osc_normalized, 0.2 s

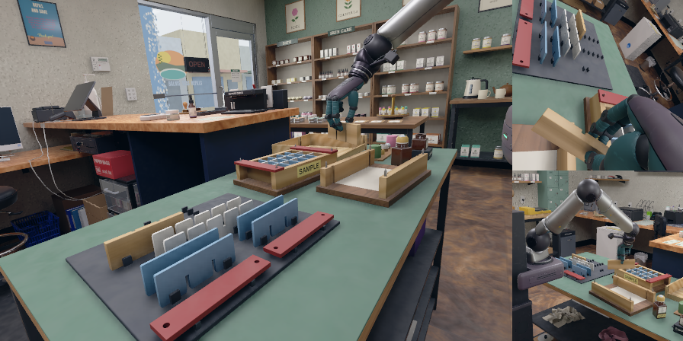R 503 -166 188, 0 0 -100, 61 79 0, 8, tips 15 35 124, 24 58 126, 6 58 125, -9 41 58, -20 38 55. Base. Camera 178 621 291, 62 -74 -26, -78 -63 -8

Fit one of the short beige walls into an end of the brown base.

[-0.123, -0.271, -0.002, 0.002, -0.003, 0.192, 1.00, 0.000, 0.000, 0.000, 0.000, 0.000, 0.000, 0.000, 0.000, 0.000, 0.000, 0.000, 0.000, 0.000, 0.000, 0.000, 0.000, 0.000, 0.000]
